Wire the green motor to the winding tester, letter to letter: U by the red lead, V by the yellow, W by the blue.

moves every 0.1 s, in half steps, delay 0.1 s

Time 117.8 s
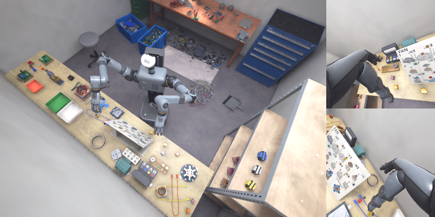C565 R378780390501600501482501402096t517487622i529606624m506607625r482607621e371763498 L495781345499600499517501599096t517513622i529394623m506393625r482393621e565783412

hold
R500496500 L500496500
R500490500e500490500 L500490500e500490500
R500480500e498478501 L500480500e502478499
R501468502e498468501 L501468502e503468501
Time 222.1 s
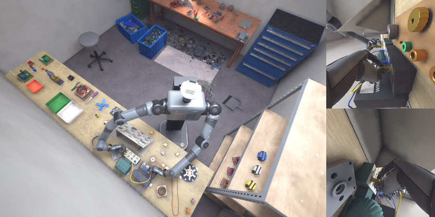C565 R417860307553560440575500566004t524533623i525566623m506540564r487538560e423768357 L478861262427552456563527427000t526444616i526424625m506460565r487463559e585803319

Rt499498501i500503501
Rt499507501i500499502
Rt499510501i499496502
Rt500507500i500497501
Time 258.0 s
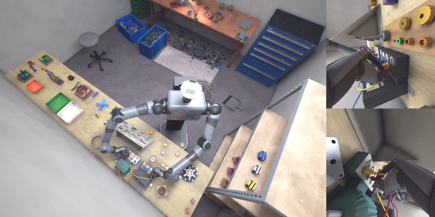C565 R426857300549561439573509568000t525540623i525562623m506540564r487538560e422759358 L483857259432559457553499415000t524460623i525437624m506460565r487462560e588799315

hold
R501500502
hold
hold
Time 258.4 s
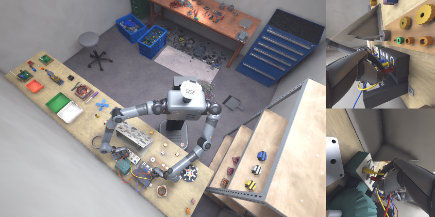C565 R426857300549561439573509568000t525540623i525562623m506540564r487538560e422759358 L483857259432559457553499415000t524460623i525437624m506460565r487462560e588799315

hold
R500498500
R500496500
R502494499498500496500
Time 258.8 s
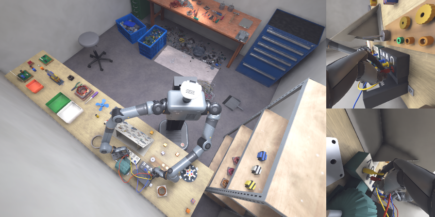C565 R426857300549562439573509568000t525540623i525562623m506540564r487538560e422758358 L483857259432559457553499415000t524460623i525437624m506460565r487462560e588799315

R503496501499500494500
R501500502499500494500
R500500500499500494500
R500504500
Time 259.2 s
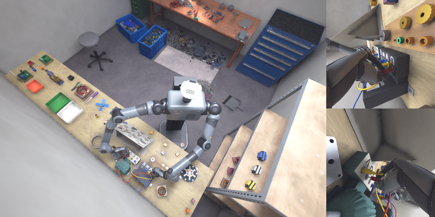C565 R426856300552559438573506568000t525540623i525562623m506540564r487538560e422760357 L483857259432559457553499415000t524460623i525437624m506460565r487462560e588799315

R500508500499500498500
R500510500
R503510501
R500510500
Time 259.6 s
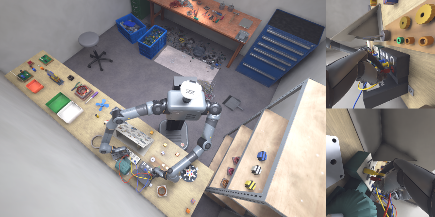C565 R426858300553558438573506568000t525540623i525562623m506540564r487538560e423762356 L483857259432559457553499415000t524460623i525437624m506460565r487462560e588799315

R500510500
R500498500
hold
hold
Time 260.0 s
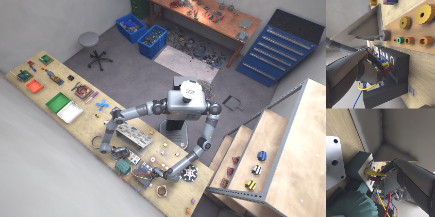C565 R426858300553558438573506568000t525540623i525562623m506540564r487538560e423762356 L483857258432559457553499415000t524460623i525437624m506460565r487462560e588799315

hold
hold
hold
hold
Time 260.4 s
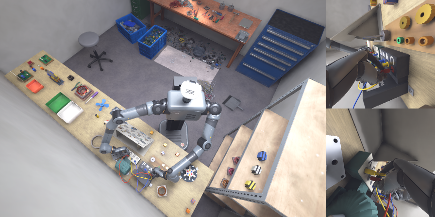C565 R426858300553558438573506568000t525540623i525562623m506540564r487538560e423762356 L483857258432559457553499415000t524460623i525437624m506460565r487462560e588799315

L501502502
L503504501
L503504501
L502506499
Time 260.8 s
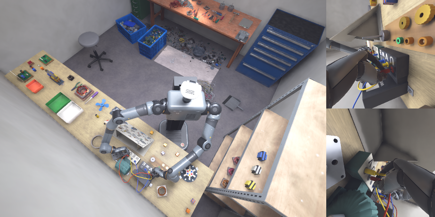C565 R426858300553558438573506568000t525540623i525562623m506540564r487538560e423762356 L483858259432559457553499415000t524460623i525437624m506460565r487462560e588800316

L500506500
L502506499
hold
hold
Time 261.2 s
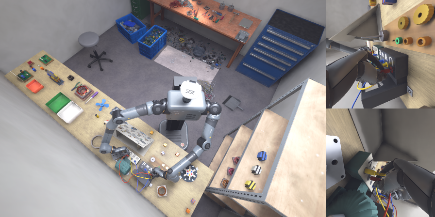C565 R426858300553558438573506568000t525540623i525562623m506540564r487538560e423762356 L483858259432559457553499415000t523460623i525437624m506460565r487462560e587800316

hold
R500504500
R500510500
R501514502
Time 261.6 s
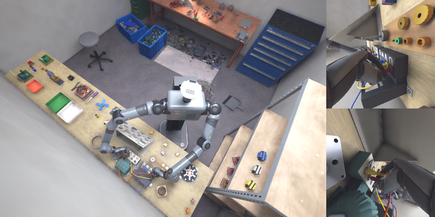C565 R426859300553558438573506568000t525540623i525562623m506540564r487538560e423763356 L483858259432559457553499415000t524460623i525437624m506460565r487462560e587800316

R500516500 L500504500
R500520500
R498520501
R498518501
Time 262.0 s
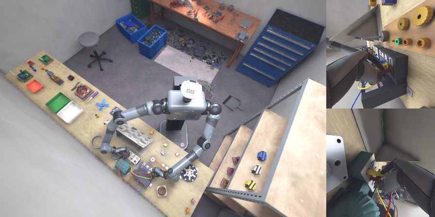C565 R426861300553558438573506568000t524540623i525562623m506540564r487538560e423765355 L484858259432559457553499415000t523460623i525437624m506460565r487462560e587800316

hold
hold
R498514501 L497510499
R498518501 L497518499
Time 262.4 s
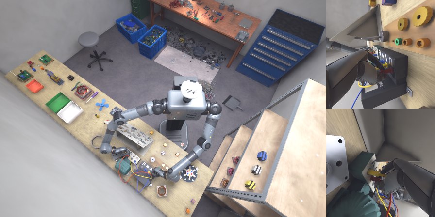C565 R426861300553558438573506568000t524540623i525562623m506540564r487538560e423765355 L484859259432559457553499415000t523460623i525437624m506460565r487462560e587800316

L497522499
R498514501 L498524496
R498506501 L498522496
R498498501
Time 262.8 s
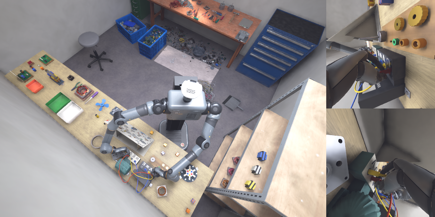C565 R426861300553558438573506568000t524540623i525562623m506540564r487538560e423765355 L483861259431558457553499415000t522460624i525437623m506460565r487462560e585800317

R498498501
hold
hold
L502516499
L502518499e493496499
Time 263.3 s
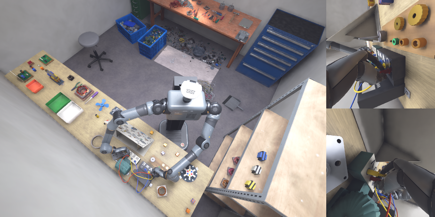C565 R426860300553558438573506568000t525540624i525562623m506540564r487538560e423765355 L483861259431559457552499415000t521461624i525437623m506460565r487462560e585800317

Le493494499
hold
L502506499499500498500
L504496500e518498492
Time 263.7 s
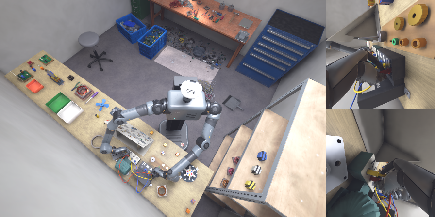C565 R426860300553558438573506568000t525540624i525562623m506540564r487538560e423764355 L483861259431558457553499415000t521461624i525438623m506460565r487462560e586799316

Le514496492
hold
hold
Rt499500499i500501499 L500500500
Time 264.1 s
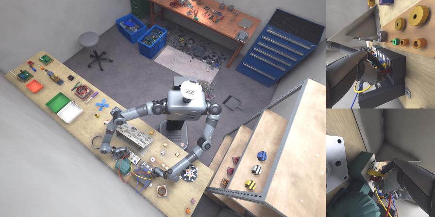C565 R426860300553558438573506568000t525540623i525562623m506540564r487538560e423764356 L483860259431559457552499415000t523461624i525437623m506460565r487462560e587799315

Rt497485500i501507499
Rt497484500i501507499
Rt497482500i501507499
Rt500497501i501504501
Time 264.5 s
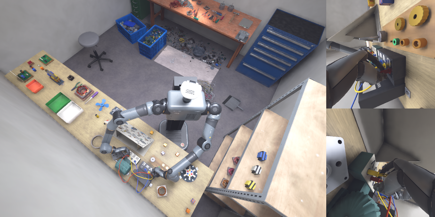C565 R426860300553558438573506568010t522528624i526568622m506540564r487538560e423764356 L483860259432559457552499415000t523461624i525437623m506460565r487462560e587799315

R502500499t501505501i500500502
Rt502509500i500497501
Ri500497502
Ri500499501
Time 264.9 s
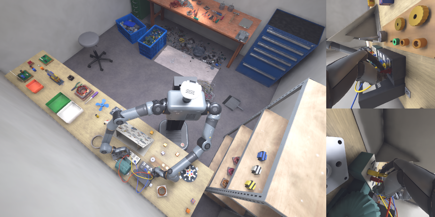C565 R426860300553558438573506568008t523530624i526569623m506540564r487538560e423764356 L483860259432559457552499415000t523461624i525437623m506460565r487462560e587799315

Rt500502500
hold
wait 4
R502502499
hold
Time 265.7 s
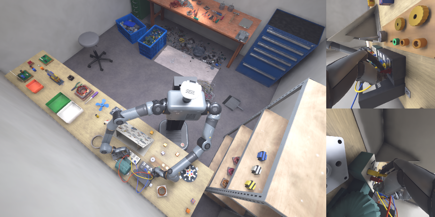C565 R426861300553558438573506568005t523532624i525568624m506540564r487538560e423764356 L483860259432559457552499415000t523461624i525437623m506460565r487462560e587799315

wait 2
Lt501512500i501493499
Lt502517500
Lt503517500i501493499
Lt501508500i501494500
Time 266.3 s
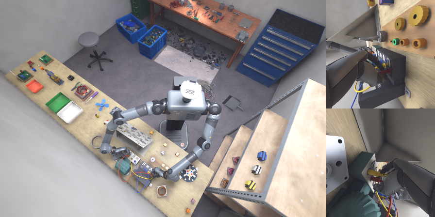C565 R426861300553558438573506568005t523532624i525568624m506540564r487538560e423764356 L484860259432559457553498415009t524471624i525432622m506460565r487462560e587799315

Lt499497501i500499502
Lt498492501i500502502
Lt499492500
hold
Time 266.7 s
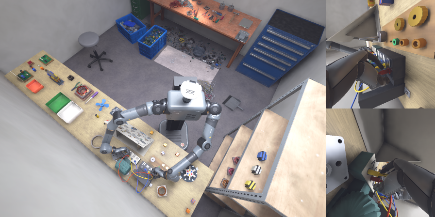C565 R426861300553558438573506568005t523532624i525568624m506540564r487538560e423764356 L484860259432559457553498415010t524471625i526430624m506460565r487462560e587799315

hold
R495478504 L514484507
R488456512 L528464514
R474440525 L539446518
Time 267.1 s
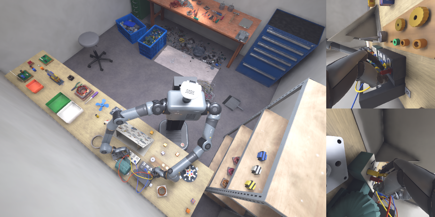C565 R425858301553558438573506568005t523532624i525568624m506540564r487538560e422761358 L485858260432559457553498415005t524468624i525432624m506460565r487462560e595799314

R463430534 L544428515
R465414529 L537412503e565468480
R469400518 L525398491e548454476
R473398514 L518394486
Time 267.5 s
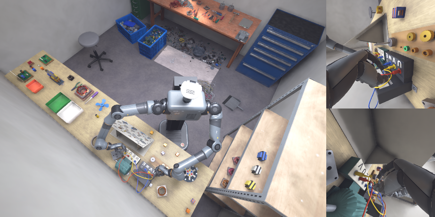C565 R418840307552558438573506568005t523532624i525568624m506540564r487538560e421750366 L494841261432559456553498415005t524468624i525432624m506460565r487462560e610793310

R474396511 L520392482
R474392511 L521392484
R477396512 L519396485e521452484
R479406512 L518406486502500499500e515452485
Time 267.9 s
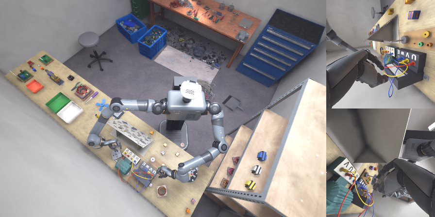C565 R412817309552558438573506568005t523532624i525568624m506540564r487538560e422741375 L498817258432559456553498415005t524468624i525432624m506460565r487462560e615783306

R482420508 L516418486e510462489
R485440507 L511440491e508474494
R490458502 L507458492e505480496
R496478502 L503478497
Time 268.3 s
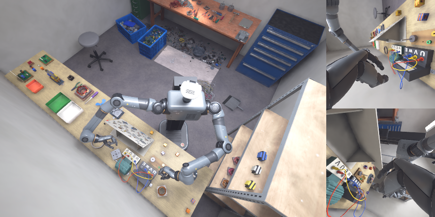C565 R408801311553558438573506568005t523532624i525568624m506540564r487538560e423738379 L501801256432559457553498415005t524468624i525432624m506460565r487462560e617776304

hold
hold
hold
hold
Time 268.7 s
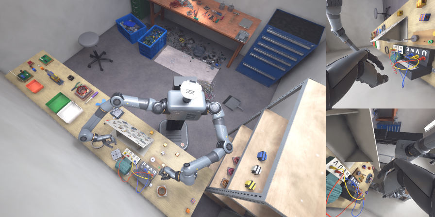C565 R408799311553558438573506568005t523532624i525568624m506540564r487538560e423738379 L502799255432559457553498415005t524468624i525432624m506460565r487462560e617776304

R500500500
hold
hold
hold
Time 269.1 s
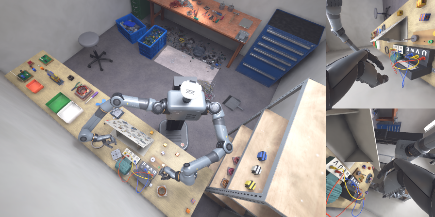C565 R408799311553558438573506568005t523532624i525568624m506540564r487538560e423738379 L502799255432559457553498415005t524468624i525432624m506460565r487462560e617776304

hold
hold
hold
hold
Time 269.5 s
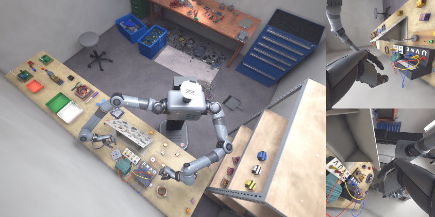C565 R408799311553558438573506568005t523532624i525568624m506540564r487538560e423738379 L501799255432559457553498415005t524468624i525432624m506460565r487462560e617776304

done
